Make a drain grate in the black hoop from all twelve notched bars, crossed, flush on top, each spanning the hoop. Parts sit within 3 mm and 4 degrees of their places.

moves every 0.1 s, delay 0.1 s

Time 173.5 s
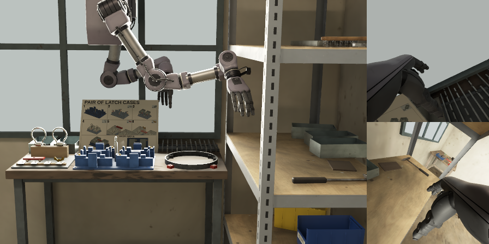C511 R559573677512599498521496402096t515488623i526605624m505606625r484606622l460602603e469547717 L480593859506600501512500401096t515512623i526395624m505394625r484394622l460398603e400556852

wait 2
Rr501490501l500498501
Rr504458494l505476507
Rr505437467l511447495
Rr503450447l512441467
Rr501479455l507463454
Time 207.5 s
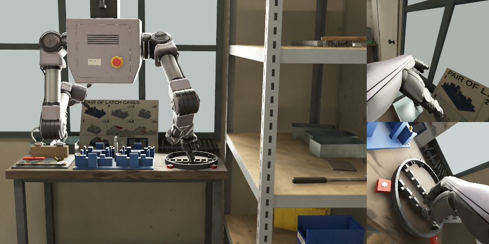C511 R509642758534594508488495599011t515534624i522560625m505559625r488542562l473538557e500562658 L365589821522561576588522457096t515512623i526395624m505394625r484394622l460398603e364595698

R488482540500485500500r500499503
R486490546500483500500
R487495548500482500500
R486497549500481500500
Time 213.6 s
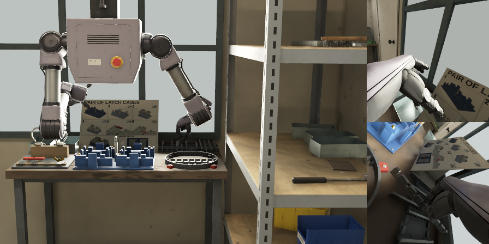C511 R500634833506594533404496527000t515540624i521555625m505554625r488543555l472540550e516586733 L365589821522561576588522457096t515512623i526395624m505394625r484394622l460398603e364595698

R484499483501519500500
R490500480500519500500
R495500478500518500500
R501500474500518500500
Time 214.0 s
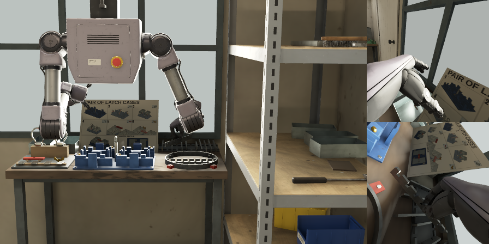C511 R493634825515594531415496552000t515540624i521555625m505554625r488543555l472540550e507591720 L365589821522561576588522457096t515512623i526395624m505394625r484394622l460398603e364595698

R506500471500519500500
R509500470500518500500
R510500470500518500500
R512501469500518500500
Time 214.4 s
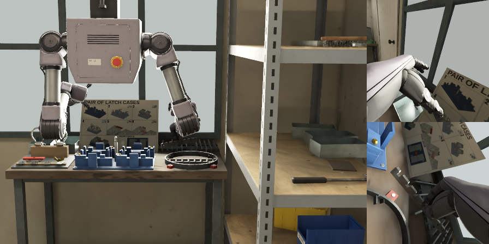C511 R495634813522594526432496573000t515541624i521555625m505554625r488543555l472540550e503591704 L365589821522561576588522457096t515512623i526395624m505394625r484394622l460398603e364595698

R512501469500518500500
R513501468500519499500
R512500469500518499500
R512501469500518500500
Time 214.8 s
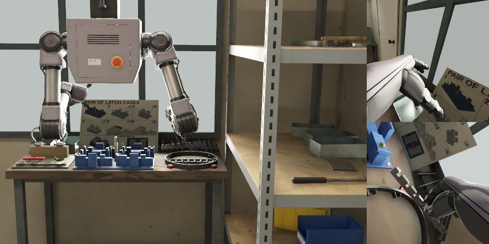C511 R501634800528594519454496589000t515541624i521555625m505554625r488543555l472540550e500587690 L365589821522561576588522457096t515512623i526395624m505394625r484394622l460398603e364595698

R512501470500518500500
R511501471499518500500
R509502475500515499500t507539476i498476487
R509504479500512499500
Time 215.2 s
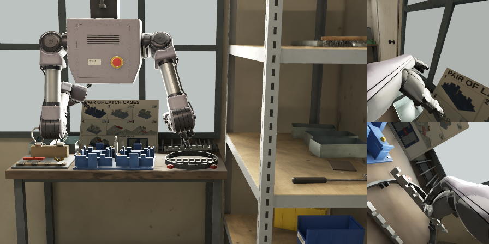C511 R505635787532594511478496598000t515541624i521555625m505554625r488543555l472540550e497582678 L365589821522561576588522457096t515512623i526395624m505394625r484394622l460398603e364595698

R507506483500510500500
R504506490500506500500
R501506496500503500500
R501504499
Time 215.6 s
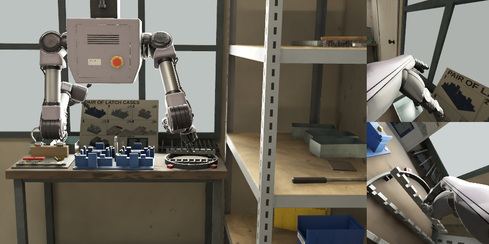C511 R508637779534594506493496600000t515540624i521555625m505554625r488543555l472540550e494579673 L365589821522561576588522457096t515512623i526395624m505394625r484394622l460398603e364595698

hold
hold
hold
R500500500499498500500
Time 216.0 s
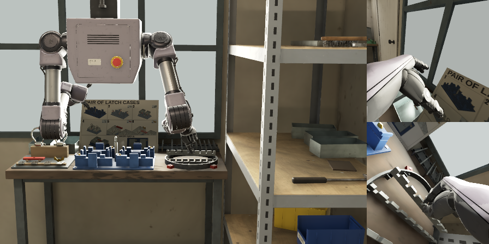C511 R509638779534594506494496600000t515540624i521555625m505554625r488543555l472540550e494579673 L365589821522561576588522457096t515512623i526395624m505394625r484394622l460398603e364595698

R501501500499497499500
R501502500500496499500
R500503499500497500500
R500504500
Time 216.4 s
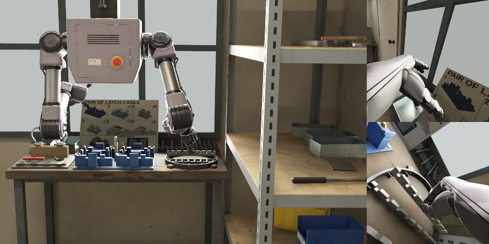C511 R509639779534594507490497599000t515540624i521555625m505554625r488543555l472540550e495578673 L365589821522561576588522457096t515512623i526395624m505394625r484394622l460398603e364595698

R501505502
R500504506
R500503508
R499503508
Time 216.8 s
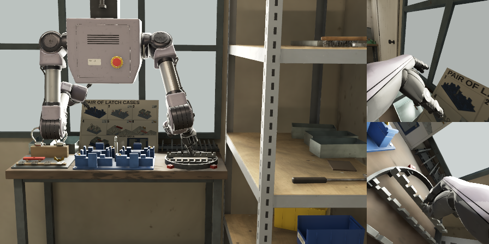C511 R509641780534594507489497599000t515540624i521555625m505554625r488543555l472540550e495579674 L365589821522561576588522457096t515512623i526395624m505394625r484394622l460398603e364595698

R500504505
R500506503
R500507501
R500507500
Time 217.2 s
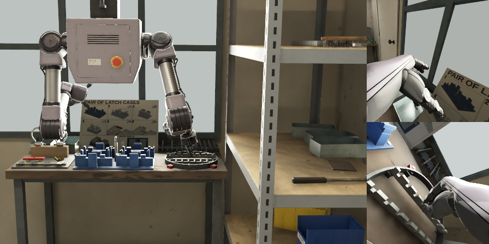C511 R509643782534594507489497599000t515540624i521555625m505554625r488543555l472540550e494581676 L365589821522561576588522457096t515512623i526395624m505394625r484394622l460398603e364595698

R500507500
R500505500
R500503500
R500501500
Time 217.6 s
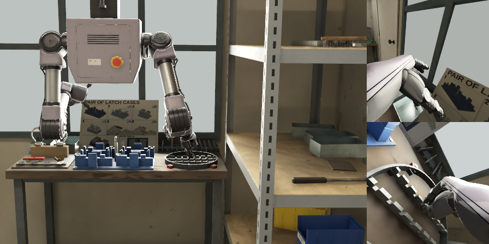C511 R509646782534594507489497599000t515540624i521555625m505554625r488543555l472540550e493582677 L365589821522561576588522457096t515512623i526395624m505394625r484394622l460398603e364595698

hold
hold
R500500500t503521491i499487495m500489494
Rt501500500i500499500m500499500
Rt500499500i500501500m500501500
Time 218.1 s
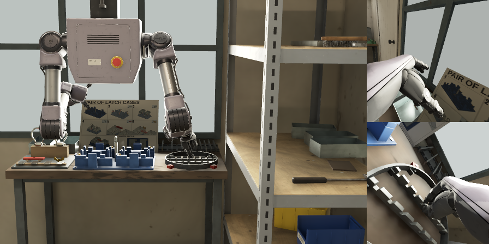C511 R509646782534594507489497599000t515540624i521555625m505554625r488543555l472540550e493582677 L365589821522561576588522457096t515512623i526395624m505394625r484394622l460398603e364595698

hold
Rt500501499i500501499m500501499
Rt500500499
Rt500497500i500503500m500503500
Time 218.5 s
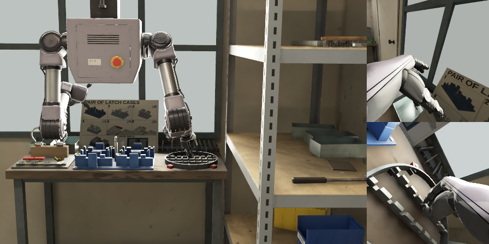C511 R509646782534594507489497599004t515538624i521557625m505556625r488543555l472540550e493582677 L365589821522561576588522457096t515512623i526395624m505394625r484394622l460398603e364595698

Rt500497500i500503500m500503500
Rr500500501
R500498500r500498505l500499504
R500493500r500499505l501498506
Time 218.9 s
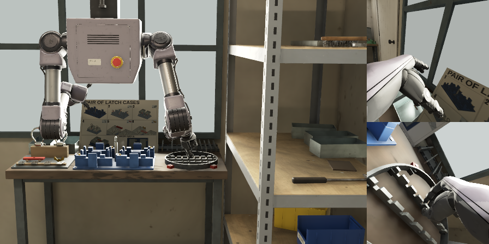C511 R509646782534594507489497599010t515535624i522560625m505559625r488543556l472540551e493582677 L365589821522561576588522457096t515512623i526395624m505394625r484394622l460398603e364595698

R500487500500499500500i500499500r500499505l501498506
R498481505500496500500t500499501m500500501r500499505l500499504
R494475514500492500500r500499505l500500503
R490478523500487500500l500500502
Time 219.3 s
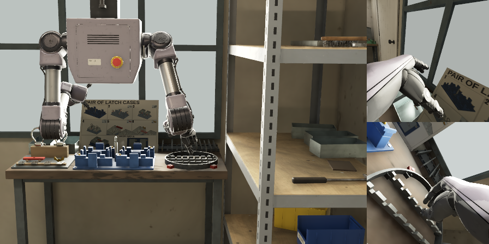C511 R508640783534594508485497599011t515534624i522560625m505560625r489541563l473538558e495581676 L365589821522561576588522457096t515512623i526395624m505394625r484394622l460398603e364595698

R488486529500483500500
R487494531500482500500
R487497531500482501500
R487499531500481501500
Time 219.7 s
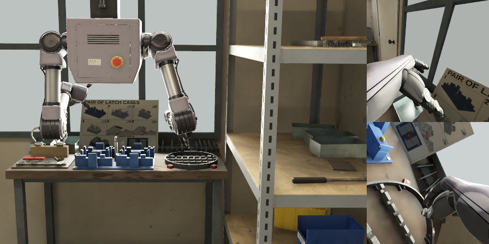C511 R503635796531594516462497592011t515534625i522559625m505559626r489541565l473538559e499585685 L365589821522561576588522457096t515512623i526395624m505394625r484394622l460398603e365595697

R488499531500481500500
R487499531500482500500
R487498531500482501500
R488498531500481501500
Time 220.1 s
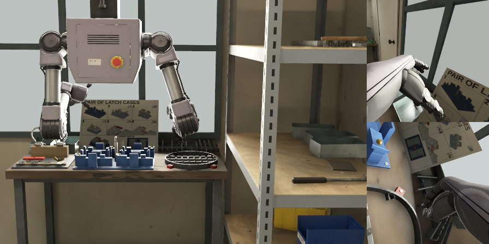C511 R497635809525594523439497579011t515534625i522559625m505559626r489541565l473538559e501589698 L365589821522561576588522457096t515512623i526395624m505394625r484394622l460398603e365595697

R490498531500481500500
R495499530500482500500
R502500527500482501500
R511500525500482501500
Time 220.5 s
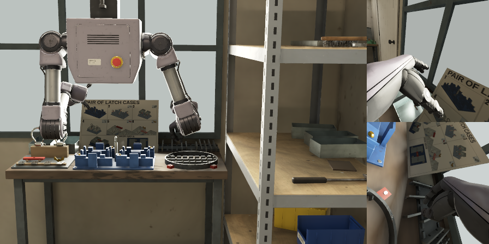C511 R494634823518594529420497559011t515534625i522559625m505559626r489541565l473538559e504592714 L365589822522561576588522457096t515512623i526395624m505394625r484394622l460398603e365595697

R520500523500481500500
R528501521500482500500
R536501520500482501500
R541501520500481501500
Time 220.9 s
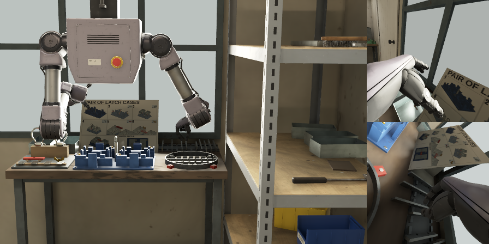C511 R503635832509594533406497535011t515534625i522559625m505559626r489541565l473538559e516587728 L365589821522561576588522457096t515512623i526395624m505394625r484394622l460398603e364595697

R542501519500482500500
R540502518500483500500
R538504517500483500500
R535506516500485500500
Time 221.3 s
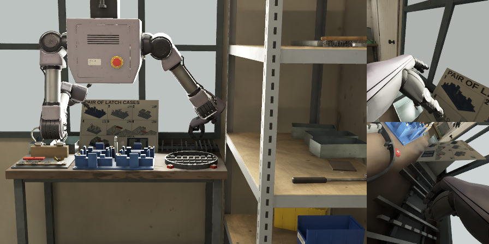C511 R520635840500594534401496510011t515534625i522559625m505559626r489541565l473538559e524578745 L365589821522561576588522457096t515512623i526395624m505394625r484394622l460398603e364595697

R528510513500488500500
R517512507500492499500
R508512502500496499500
R503509500
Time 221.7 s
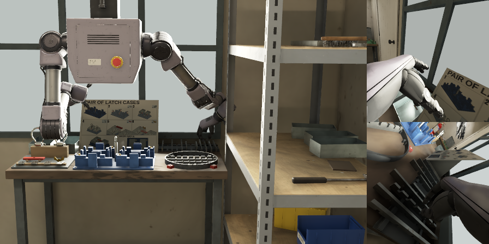C511 R530639845494594535400496494011t515534625i522559625m505559626r489541565l473538559e521570765 L365589822522561576588522457096t515512623i526395624m505394625r484394622l460398603e365595697

hold
hold
hold
hold
R500507500
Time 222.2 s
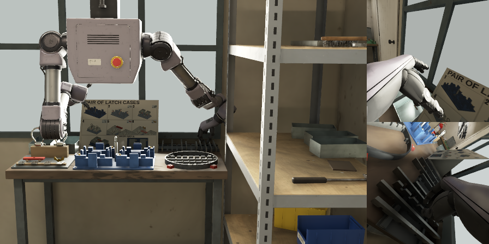C511 R531640844494594534400496494011t515534625i522559625m505559626r489541565l473538559e520570767 L365589821522561576588522457096t515512623i526395624m505394625r484394622l460398603e364595698

R500512500
R499512501
R500509501
R500505500
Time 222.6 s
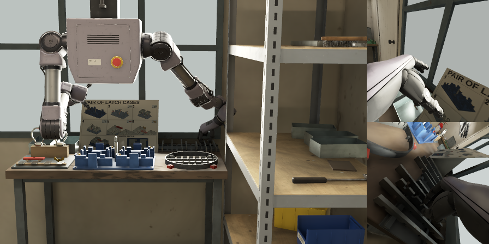C511 R531644845494594534400496494011t515534625i522559625m505559626r489541565l473538559e519568770 L365589821522561576588522457096t515512623i526395624m505394625r484394622l460398603e364595698

Ri500501500m500501500
Rt500502500i500499500m500499500
Rt500506500i500496501m500496501
hold
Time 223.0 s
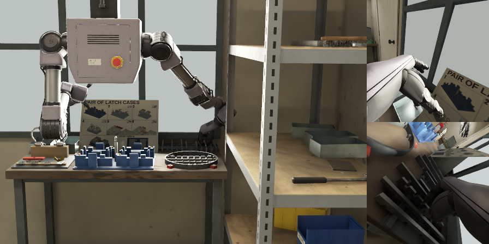C511 R531645845494594534400496494009t515534625i521559625m505558625r489541565l473538559e518568771 L365589822522561576588522457096t515512623i526395624m505394625r484394622l460398603e364595697

Rt500506500i500495500m500495500
Rt500502499i500497499m500498499
Rt502519492i499490496m500492495r500500499l500500499
Rt505534482i499482492m500485491r500500497l500500497
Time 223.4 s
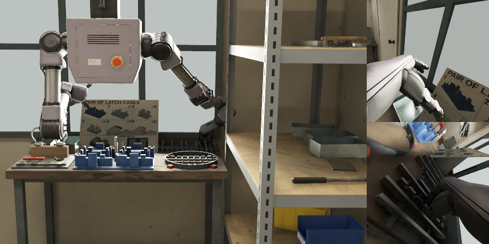C511 R531645845494594534400496494003t515538625i521556626m505555626r489541565l473538559e518568771 L365589821522561576588522457096t515512623i526395624m505394625r484394622l460398603e364595697

Rt507544472i498477488m500480487
Rt507542474r500500497l500500498
Ri498477488r500500497l500500498
Rl500500498
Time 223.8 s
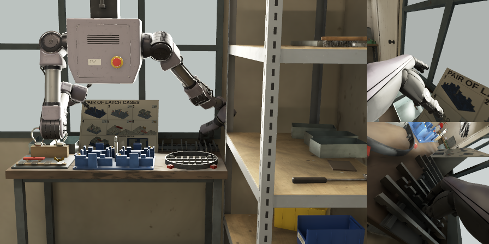C511 R531645845494594535400496494000t514540624i521555625m505554625r489541562l473538556e518568771 L365589822522561576588522457096t515512623i526395624m505394625r484394622l460398603e364595698

Rr500500497l500500498
R500500499
R500495499r500501497l500501498
R500488499t507539477i498478489m500481489l500501498
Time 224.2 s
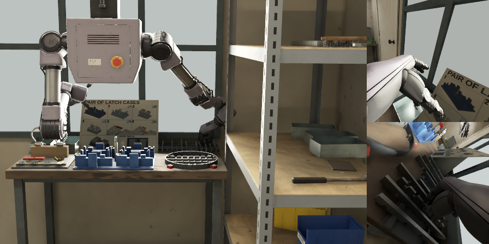C511 R531645845494594534400496494000t514540624i521555625m505554625r488541559l473538554e518568771 L365589822522561576588522457096t515512623i526395624m505394625r484394622l460398603e364595698

R499479500t505532483i499482492m500484492r500501498l500501498
R495473499500502500500t505531484i499483492m500485492r500501499
R483478493500508500500t506534481i498481491m500483490r500501499l500501499
R469487485500513500500t507538478i498478489m500481488
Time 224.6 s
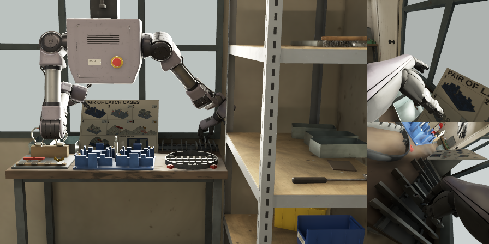C511 R530637844495594534400497495000t514540624i521555626m505554625r488542556l473539552e522571764 L365589822522561576588522457096t515512623i526395624m505394625r484394622l460398603e364595698

R459495480500517501500t507541474i498476488m500479487l500501499
R456497480500518501500
R455498481500519501500
R456499481501519501500t508541475
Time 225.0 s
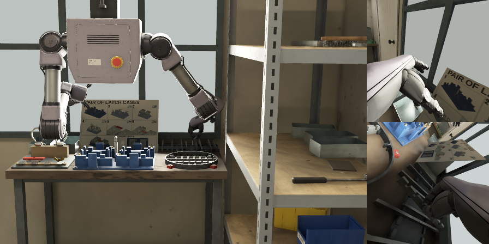C511 R515634837503594534402497518000t514541624i521555626m505554625r488543556l472540551e524580741 L365589821522561576588522457096t515512623i526395624m505394625r484394622l460398603e364595698

R459499481501519501500
R465499481500518500500
R473499481500518500500
R482500480501519500500
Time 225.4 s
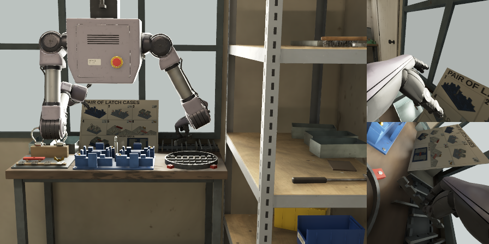C511 R498634829512594532410497544000t515540624i521555626m505554625r488543556l472540550e513588725 L365589821522561576588522457096t515512623i526395624m505394625r484394622l460398603e364595698

R493500478500519500500
R500500477500519500500
R506500478500519500500
R510501478500519500500
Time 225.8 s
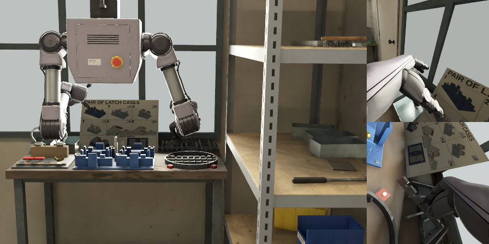C511 R494634820520594528426496567000t515540624i521555626m505554625r488543556l472540550e503592712 L365589821522561576588522457096t515512623i526395624m505394625r484394622l460398603e364595698

R512501478500519500500
R512501478500518499500
R512500477500518499500
R512500478500518500500
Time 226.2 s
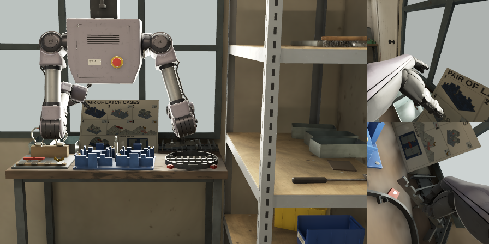C511 R499634810527594521447496585000t515540624i521555626m505554625r488543556l472540550e499591700 L365589821522561576588522457096t515512623i526395624m505394625r484394622l460398603e364595698

R513500478500519500500
R513500478500519499500
R511502480500517499500
R509503482500515500500
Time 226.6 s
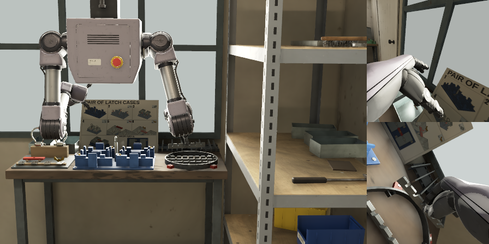C511 R504634800532594513472496596000t515540624i521555626m505554625r488543556l472540550e495589691 L365589821522561576588522457096t515512623i526395624m505394625r484394622l460398603e364595698

R508504485500513500500
R507505488500510500500
R504506493500506500500
R502506497
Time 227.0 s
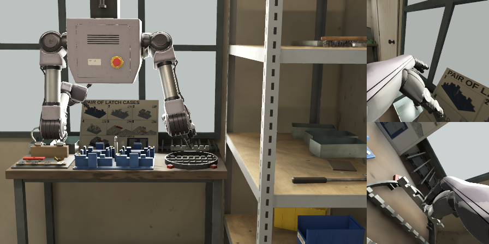C511 R508636793533594507491496599000t515540624i521555626m505554625r488543556l472540550e493587686 L365589821522561576588522457096t515512623i526395624m505394625r484394622l460398603e364595698

R501504499499501499500
hold
R500500500500500500500
hold
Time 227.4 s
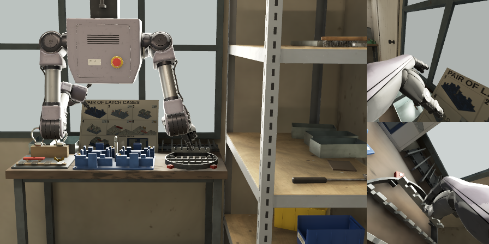C511 R508638792534594505493497600000t515541624i521555626m505554625r488543556l472540550e492587685 L365589821522561576588522457096t515512623i526395624m505394625r484394622l460398603e364595698

hold
R500502500500499500500
R501504500501497500500
R501505500
